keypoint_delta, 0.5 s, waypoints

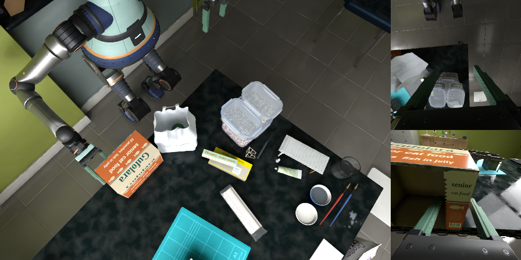R -322 1022 192, 71 34 -62, -66 0 -75, 61. L 73 693 659, 0 100 0, 64 0 76, 80. Camera 1841, 1 94 35, 100 -1 0

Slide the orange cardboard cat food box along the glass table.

R489497509503500503497500496 L505503500472501466528499523
